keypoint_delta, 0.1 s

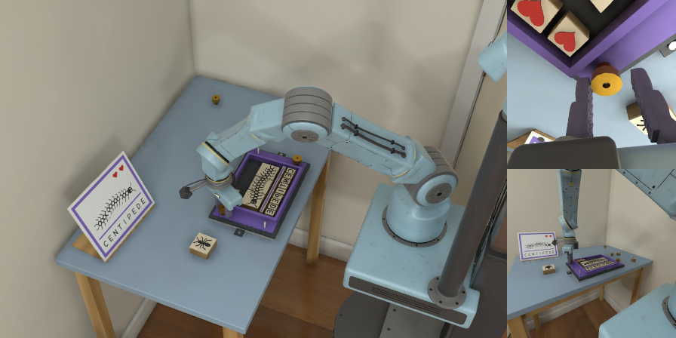R -90 1282 1116, -1 100 1, 60 1 -80, 34. Base. Camera 1331, 0 72 70, 100 0 0

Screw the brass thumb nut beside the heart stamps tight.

R501500499497499504506499493 B500500500
